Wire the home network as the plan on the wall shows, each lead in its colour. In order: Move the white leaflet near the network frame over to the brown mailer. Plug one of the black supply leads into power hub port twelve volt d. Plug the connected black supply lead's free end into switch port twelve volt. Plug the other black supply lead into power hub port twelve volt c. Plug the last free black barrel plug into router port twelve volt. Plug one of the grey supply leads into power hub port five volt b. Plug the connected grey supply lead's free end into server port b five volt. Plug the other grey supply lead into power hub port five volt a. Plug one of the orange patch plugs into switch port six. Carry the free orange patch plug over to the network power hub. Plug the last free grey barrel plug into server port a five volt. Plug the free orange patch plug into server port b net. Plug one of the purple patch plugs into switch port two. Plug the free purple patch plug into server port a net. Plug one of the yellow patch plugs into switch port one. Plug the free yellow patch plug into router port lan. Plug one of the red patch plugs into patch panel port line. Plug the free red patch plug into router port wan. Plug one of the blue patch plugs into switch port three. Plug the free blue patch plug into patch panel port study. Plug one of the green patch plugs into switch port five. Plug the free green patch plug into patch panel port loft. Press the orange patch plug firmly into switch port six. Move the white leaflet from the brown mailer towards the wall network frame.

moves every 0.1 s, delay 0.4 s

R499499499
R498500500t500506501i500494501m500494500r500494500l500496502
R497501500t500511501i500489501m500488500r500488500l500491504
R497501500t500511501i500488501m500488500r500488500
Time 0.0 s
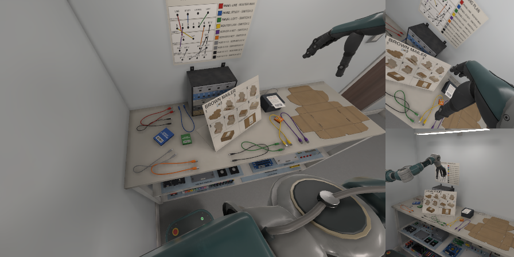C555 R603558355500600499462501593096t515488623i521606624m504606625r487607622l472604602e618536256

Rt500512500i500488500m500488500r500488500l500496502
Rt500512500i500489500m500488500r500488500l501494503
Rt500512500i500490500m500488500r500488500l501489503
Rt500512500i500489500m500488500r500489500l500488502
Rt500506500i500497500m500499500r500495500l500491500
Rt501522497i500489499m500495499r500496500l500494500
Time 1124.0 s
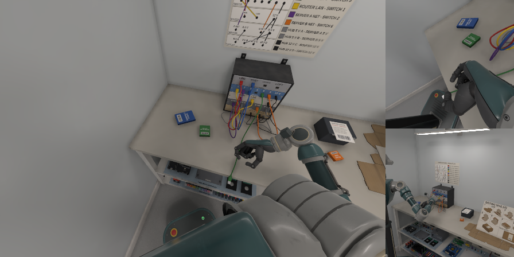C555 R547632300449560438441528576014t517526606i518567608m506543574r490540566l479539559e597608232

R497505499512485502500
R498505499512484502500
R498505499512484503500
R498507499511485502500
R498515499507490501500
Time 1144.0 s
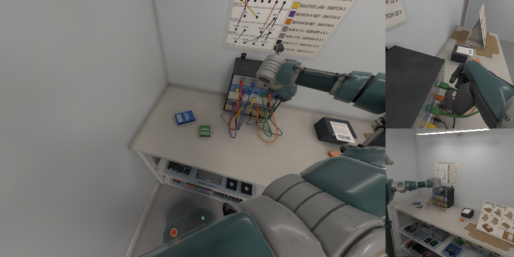C555 R596604372514587548596500472009t517530607i518564608m506543574r490540566l478540558e609544290

Ri501494500
Rt500497500i500494500
Rt500501498i500496497
Rt501511494i502490493m500500498r500500498l500501498
Rt502519489i504484487m500500497r500500497l500500497
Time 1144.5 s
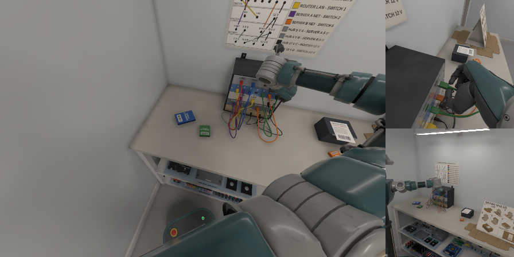C555 R596604372514587548596500472003t518534607i519559608m506543574r490540566l479539559e609545290

Rt502516491i503485489m500500497r500500497l501500497
R500498501500502500500t501511494i502489493m500500497r500500497l501501498
R501498503500504500500t501510494m500500497r500500497l501501498
R501498505500504500500t502512493i503487491m500500497r500500497l500500498
R501498506501503500500t503515491i504484489m500500497r500500497l500500498
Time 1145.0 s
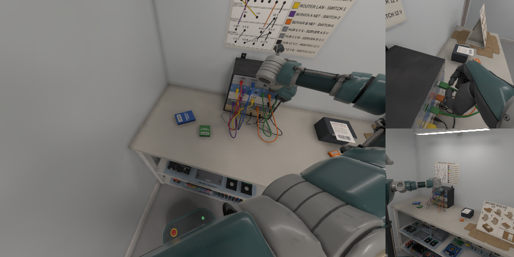C555 R596604372514587548596500472002t518534606i519556608m506544572r490540564l479539558e610545290

R500498507501502500500t504517490i504482487m500500497r500500497l500500498
R500498507t505519488i505480485m500500497l500501498
R499499508500501500500t505521486i505478483m500500497r500501498l500501498
R500501506t505522485i506477482m500501498
R500500506m500501498l500501499
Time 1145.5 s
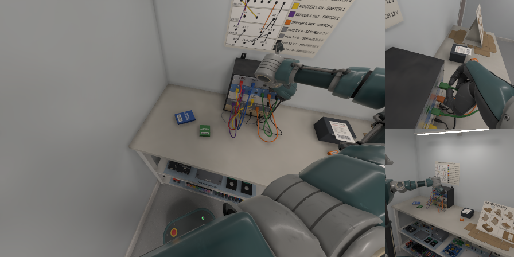C555 R597604373516587547594500467001t516534606i518557608m507544567r490540560l479540554e608542293

R502500506501500500500m500501499r499501499
R502499507
R502498508500501500500
R501498509i506478482r500502499
R501498510
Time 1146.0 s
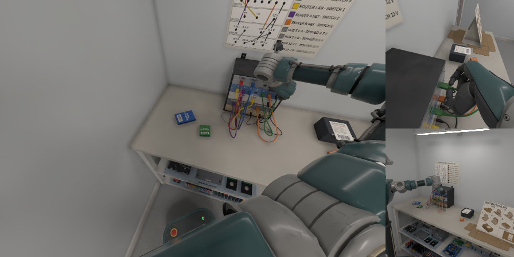C555 R597604374517587547594500465002t516534606i518557608m507545563r491541557l478541551e607540295

R501499510501500500500
R502500509
R502501505501497500500
R501501503500494500500
R500501501500494500500
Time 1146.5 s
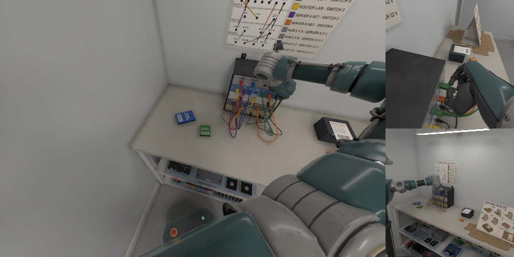C555 R598604375518587546593500464002t515535606i518557609m507545563r490543556l478542551e606539296

R499501499500495499500t504518488i504482487
Rt501507497i501493497
Rt499500500i500501500
R499500500t499498500
Rt500497500i500502500
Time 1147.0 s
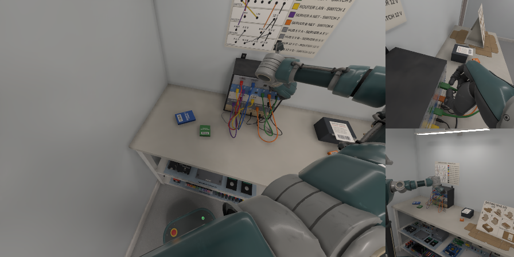C555 R597604375515587548595501469002t516534607i518557608m507545563r490543556l478542551e608542293

Rt500497500i499503500
Rt501494500i499507500m500500502r500499501l500499501
Rt501496500m500499506r500499502l500500503
Rt502498500i500504499m500498507r500498506l500499503
Rm500499507r500499504l501498506
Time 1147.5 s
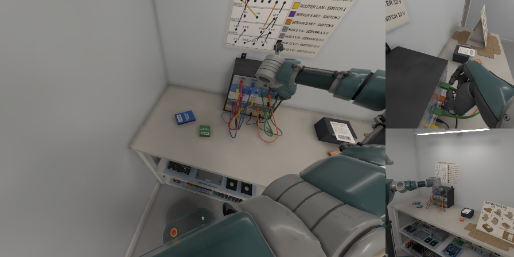C555 R597604374514587548596500472005t515532607i518559608m507545563r490543556l478542551e608543291

R499498497m500500505r500497504
R498494493r500498503l500500503
R497489488m500500502r500499503l500500502
R496488483
R495489480
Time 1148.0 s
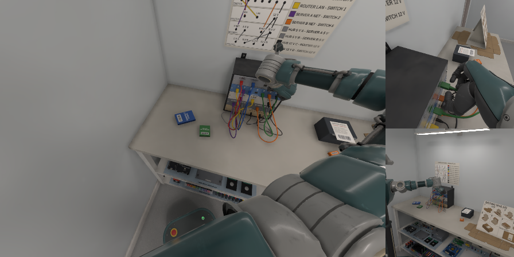C555 R597604374514587548596500472012t517528607i518566608m507543570r490541561l478540555e608542291

R494492478r500501501
R493494479r500501501
R495497486r500501501
hold
hold
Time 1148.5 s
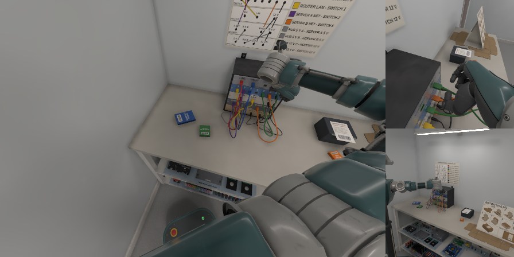C555 R595600368514587548596500472012t517528607i518566608m507543574r490539565l478539559e612549286

hold
hold
Rt501498504i499504506
Rt501488513i497516515
Rt501474517i497530516
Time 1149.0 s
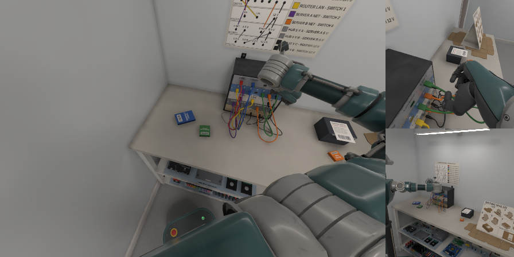C555 R594598363514587548596500472012t517528607i518566608m507543574r490540566l479539559e613554283

Rt499467511i499532507
Rt499474503i501520500
Rt497486499
hold
Ri500501500
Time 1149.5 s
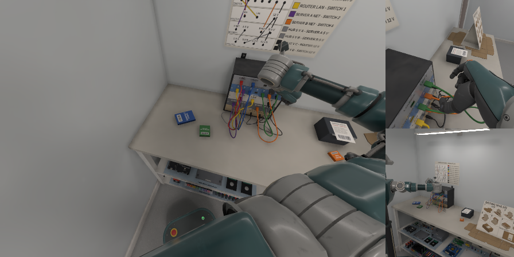C555 R594598363514587548596500472045t518508623i514592625m507543574r490540566l479539559e613554283

Rt500501500i500498501
R499498499500499499500t500506501i500490502
R499496500500497498500t500509501
R498494500500496497500t500513501i500489501
R498494500501495496500t500513500i500489500
R498495500501496497500t500505501i500496501
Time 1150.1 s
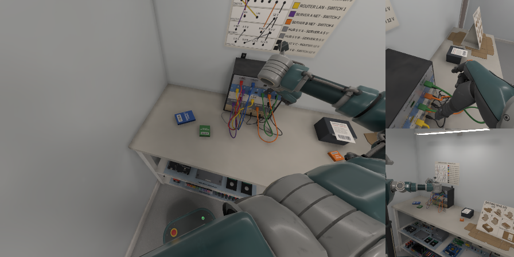C555 R594598363514587548596500472071t515489623i515606624m507543574r490540566l479539559e613554283

R499498499t501521499i501480499m500500498r500500498l500500499
Rt500503500i500498500m499500500r500500501l500500501
Rt499500499i499503499m500500501r500500501
Rt499499499i499503499
Rt500509500i500492500
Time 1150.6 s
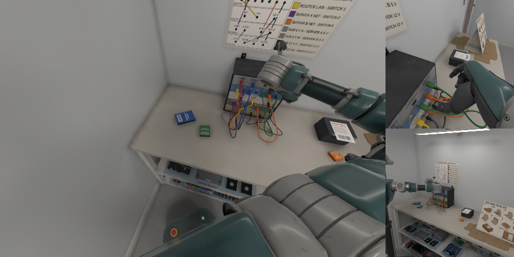C555 R593596363515586549597495478046t515505625i515588626m507543574r490540566l479539559e613555283

Rt500510500i500489500
Rt500504500i500495500
Rt500503500i500496500
Rt500509499i501488498m500500498r500500498l501500498
Rt502521495i503477494m500500497r500500497l501500497
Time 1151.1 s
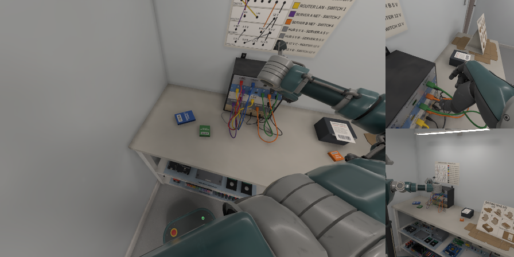C555 R593596363515586549598495478033t515514624i515581626m507543574r490540566l478539560e613556282

Rt500502500i500497500m499500500r500500501l501500500
Rt501509498i501492498m499500500r500501500l500500499
Rt499494503i498506503m500500502r500500502l500500502
Rt499499502i499501502l500500501
Rt499498501i499503501
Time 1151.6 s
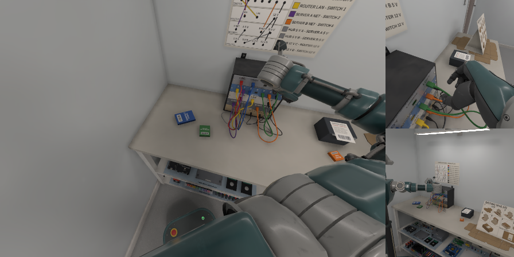C555 R593596363515586549598495478009t516529623i516562623m507543572r490540564l479539558e613556282

Rt502521493i503481493m500500498r500500498l500500499
Rt500504499i500497499m500501500r499500500l500499500
Rt501510497i501491497m500500499r500500498l500500499
Rt501507498i501494498m500500497r500500497l501500497
Rt499493503i499508503m500500501r500500501l500500501
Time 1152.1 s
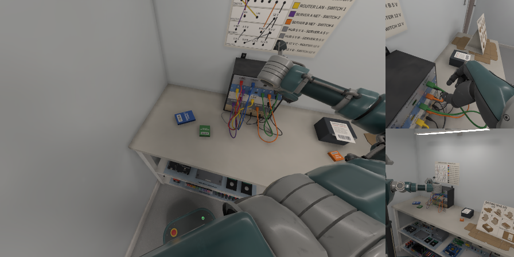C555 R593596363515586549598495478009t515530625i516563625m506543574r490540566l479539559e613556282

Rt499491503r500500502l500500502
Ri498507502l500500502
Rt500493500i499506500
Rt500495500
hold
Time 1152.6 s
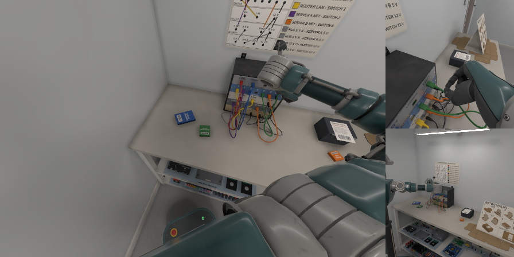C555 R593596363515586549598495478000t516540622i517554623m506543572r490540564l479539558e613556282

hold
hold
R499503500t500502500i500498500
R500508502t501509498i501494498m500500499l500500499
R500512503t500502500i500499500m499500500l501500500
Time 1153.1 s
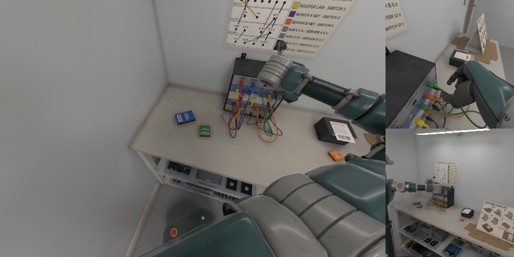C555 R593596363515586549598495478011t515528624i515565625m506544574r490540566l479539560e613556282

R500513504t501507498i501494498m500500499
R498513505t501516495i502484495m500500497r500500497l500501498
R496512507t499499501i499502501m500500501r500501500l499500500
R494512507t501506498i501496499m500500499r500501499l500500499
R494511508t500492502i499508503m500500502r500500502l500500501
R495509507i499506502
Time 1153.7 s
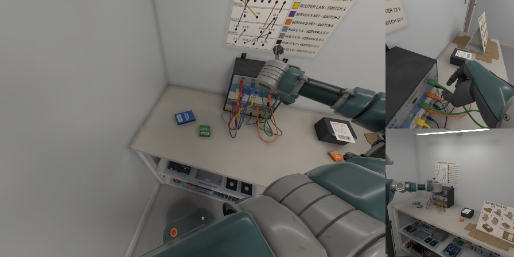C555 R594601365515586549598495478004t516534623i516561624m506544574r490540566l479539559e613553284

R496506504t499492502i499506502
R498503501
hold
hold
hold
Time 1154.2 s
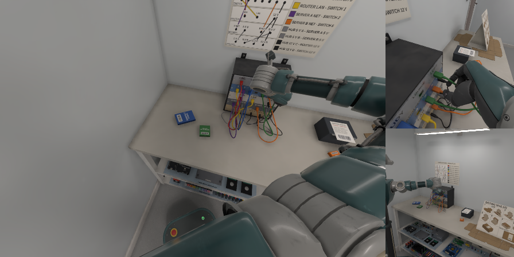C555 R592607369515586549597495478005t516533624i516562625m506544574r490540566l478539559e609543291

hold
hold
hold
hold
hold
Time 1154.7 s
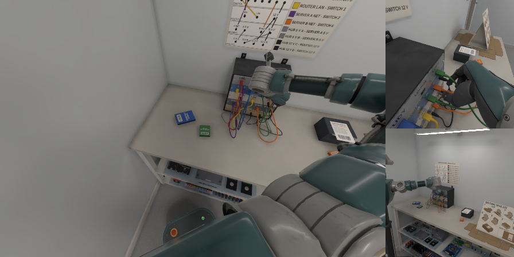C555 R591608370515586549597495478008t515531624i516563626m506544574r490540566l478539559e608542292

hold
R498503501
R497506503
R498508504
R500508504
R500506502m500499501
hold
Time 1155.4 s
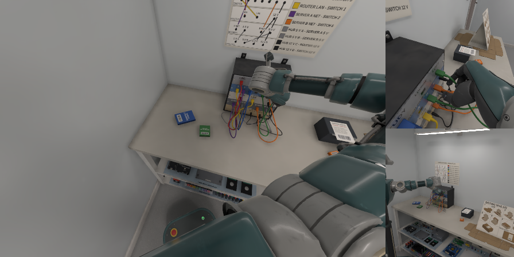C555 R591609370515586549597495478008t515531624i516563626m506544574r490540566l478539559e608541293

hold
Rt500503500i500496500
Rt500505500i500494500
Rt500505500i500493500m500501500
Rt500505500i501493500
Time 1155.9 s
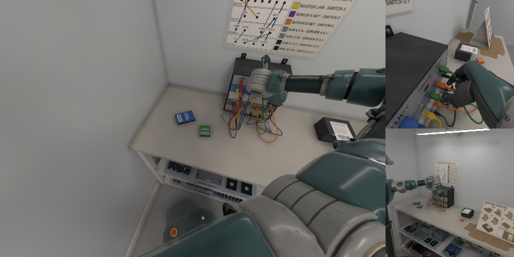C555 R591612372515586549597495478008t515531624i516563626m506543575r490540566l478539559e605539296

Rt500505500i501496499
Rt500505500i500498499
Rt500505500i500499499
R499499501t500505500
R501499502t500506500
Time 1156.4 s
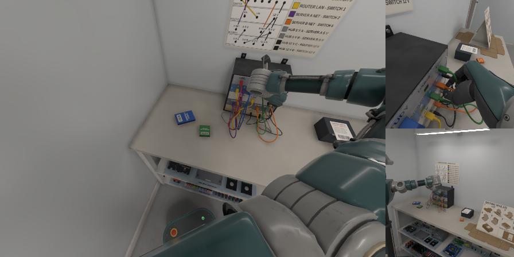C555 R591612372515586549597495478000t515536624i516558627m506543574r490540566l478539559e605539296

R501499504
R501499505t502508497i502489497r500500499
R501500505t504527488i506470487m500500497r500500497l501500498
R501500506t507542476i510457474
R501499507t508545471i510456469m500500497r500500497l501500497
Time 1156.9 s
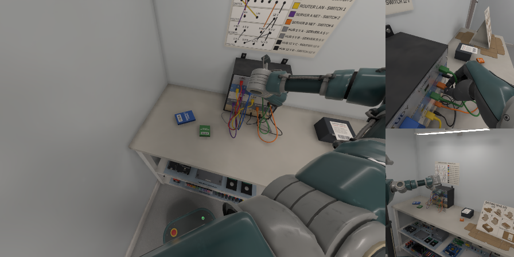C555 R591612372515586549597495478000t514543625i516558626m506544574r490540566l478539559e605539296

Rm500500497r500500497
R501500508m500500497r500500497l500500498
R501500509m500500497r500500497l500500498
Rm500500497r500500497l500501498
Rm500500497l500501498
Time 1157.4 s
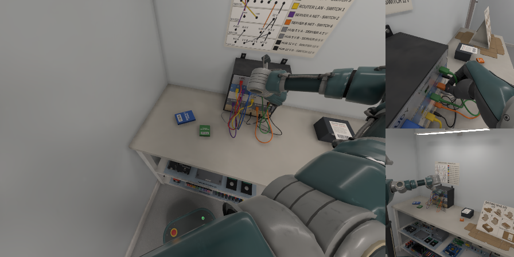C555 R592612373515586549597495477000t512546624i516554626m506544571r490540563l479540557e605539298

Rm500500497r500501498l500501498
Rm500500497l500501498
Rr499501498
Rm500501498r499501499l500501499
hold
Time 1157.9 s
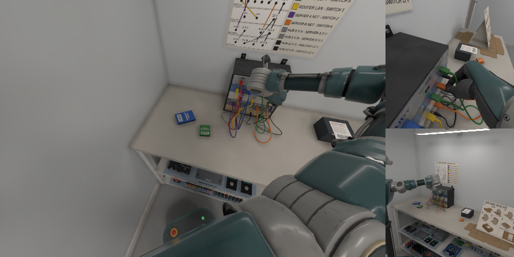C555 R592612374516586549597495477000t512547624i516554626m506544566r491540559l479540553e605538299

Rr500502499
hold
hold
R500499506
R499499503
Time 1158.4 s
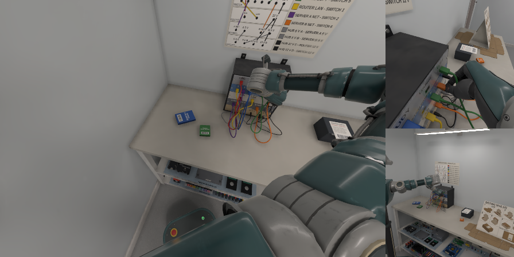C555 R592612374516586549597495477000t512547624i516554626m506545563r490541557l478542551e605538299

R498499500
R497498498t510543472i510457470
Rt508531483i507467481m500499501r500499502l500499501
Rt504505496i502489495m500497505r500499504l501499503
Rt503486500i499507499m500498509r500497507l501498507
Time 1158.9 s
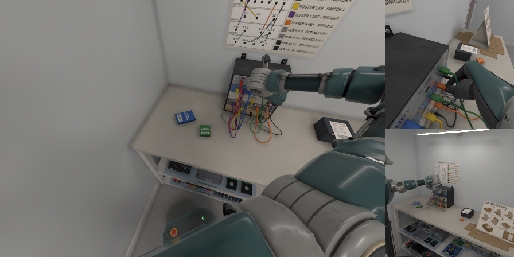C555 R592612373515586549597495477000t512547624i516554626m506546563r490543556l478542551e605539298

Rt503484500i499510500m500499506r500498507
Rt502485500i498511500m500500504l500499504
Rt501493500i499509500m500500505
Rt500499500i500503500m500501505r500500502l500500501
Ri500499501m499501505l500500501
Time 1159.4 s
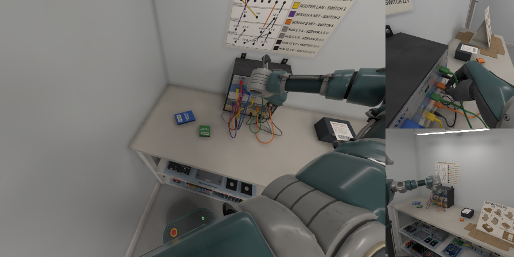C555 R591612372515586549597495478000t513542624i516555625m506543568r490541560l479540555e605539296

R499497497i500497501
R499493494
R500489492
R502487491
R503486490m500500499
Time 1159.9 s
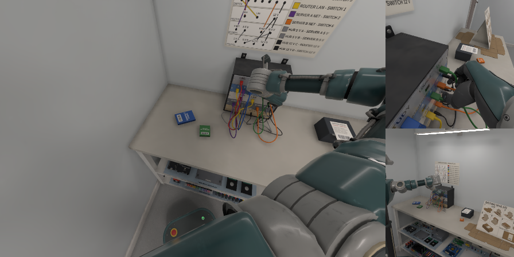C555 R591612372515586549597495478011t515530624i515566625m506544576r490540566l479539559e605539296

R505486488
R505486488499500500500m500500498
R505485491498501501500m500500498
R504483496495502502500
R502482500492502504500
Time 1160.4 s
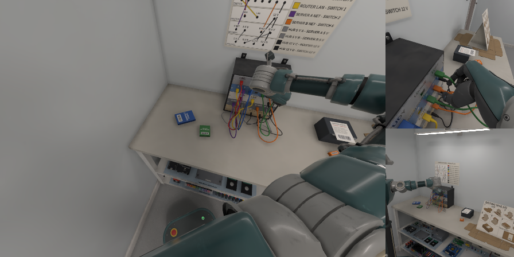C555 R592607369515586549598495478009t515530624i515563626m506544577r490540566l478539560e609543290

R501483501492502504500m500499499
R500488501494502503500
R500493500
R499497499499501501500
hold
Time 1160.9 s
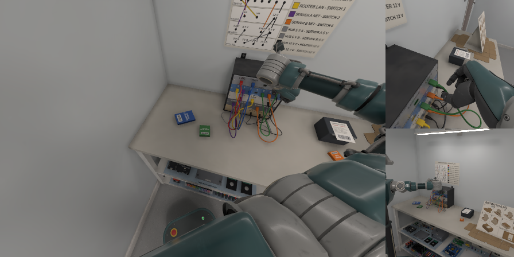C555 R594599366513589543597497477009t515530624i515563626m506544575r490540566l478539560e612549286

R499499499500500500500
hold
R500499498
R498498496500499500500t500497501i500504500
R494495492500494500500t500491501i500510500
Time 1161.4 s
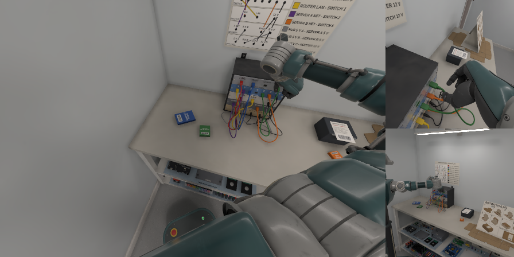C555 R594596366511592538597499475009t515530624i515563626m506544574r490540566l478539560e611545287

R490491486500489500500t500486500i500515499
R487489480500484500500t500487500i500513500e508545479
R484488478500482500500
R483487477500481500500
R483486478500481501500
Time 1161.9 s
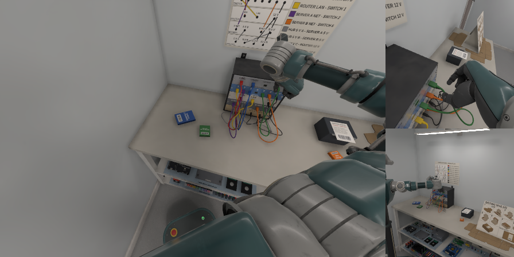C555 R593595365510592538598499478014t515526625i516567626m506544574r490540566l478539560e612548286

R484486477500481500500
R484488479500482500500
R486490482500485500500
R489492487500489501500
hold
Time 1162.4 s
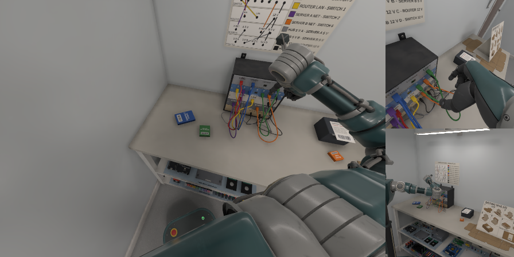C555 R585589355497592539600500509033t515514625i516580626m506543574r490540566l478539560e614569276

hold
R499500499
hold
Ri500501500
Rt500496501i500506501m500500507r500500502
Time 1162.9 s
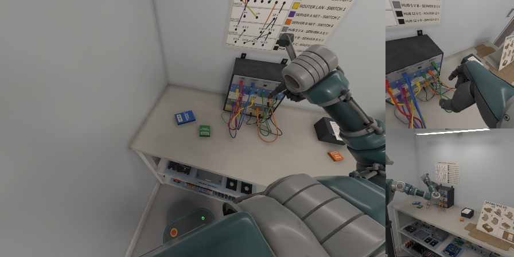C555 R579584348487592537595500532033t515513625i516580626m506543574r490540566l478539560e613578271

Rt500488501i502514501m499506526r500497514l501497508
Rt500480499i504519499m498530544r498515543l500503531
Rt500480497i505518497m498555540r497547552l496531546
Rm498549521r498561535l491561533
Rm501529504r500545510l492555511
Rm501514500r500521499l498530495
